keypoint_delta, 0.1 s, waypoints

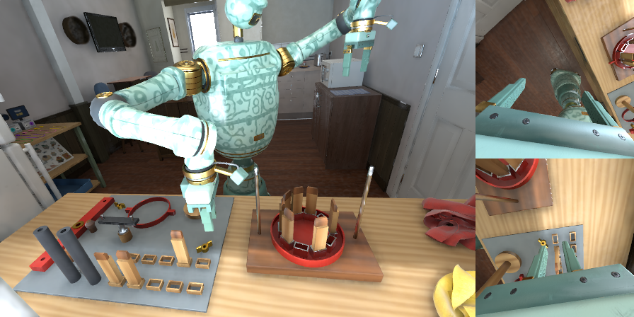R -97 355 375, 0 100 1, -6 1 -100, 30. L 416 116 827, 0 100 0, -81 0 -59, 110. Base. Camera 543, -4 47 88, 100 9 0

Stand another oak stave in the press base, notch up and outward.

R440517508503501501498501501 L500500500501501501500501501 B500500500
